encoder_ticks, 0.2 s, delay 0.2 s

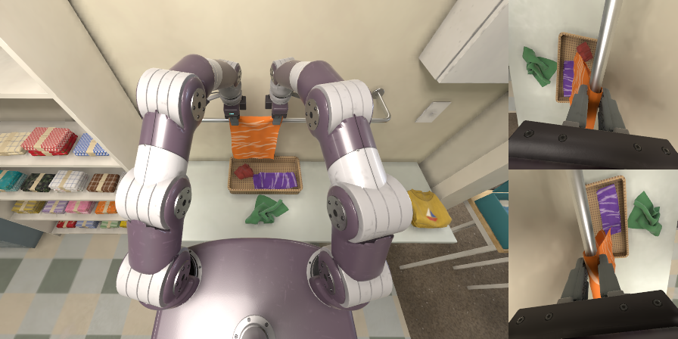R joints -13 29 27 60 -4 51 -75, 590 -82 510, 22 -1 -97, -97 0 -22, 20. L joints -14 40 3 77 -4 46 -74, 591 74 505, 23 0 -97, 97 0 23, 20. Torso joints 995. Base. Head 0 57. Camera 18 0 1057, 54 0 -84, 0 -100 0
1901,2373,2358,2733,2000,2631,1199,20,1893,2500,2087,2927,1999,2574,1212,20,995,0,0,2048,2049,2701

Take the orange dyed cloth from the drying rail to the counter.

1900,2368,2356,2735,2001,2639,1198,18,1892,2494,2085,2929,1999,2580,1213,18,995,0,0,2048,2049,2701
